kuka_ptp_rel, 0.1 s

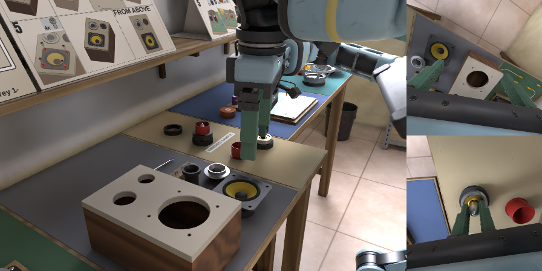R joints 137 38 -91 108 -81 92 -104, 501 -151 831, 0 0 -100, 10 100 0, 18. L joints 20 136 39 103 136 -92 37, 447 301 1034, 0 0 -100, 0 100 0, 110. Torso joints 238. Base. Camera 373 756 1250, 30 -85 -43, -95 -32 -2

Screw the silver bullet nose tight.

R: PTP_REL {A1 1.01, A2 -0.06, A3 -1.14, A4 -0.02, A5 0.53, A6 -0.70, A7 11.76}
R: GRIP(0.0)
L: PTP_REL {A1 0.05, A2 0.04, A3 0.04, A4 -0.07, A5 0.05, A6 -0.08, A7 -0.01}
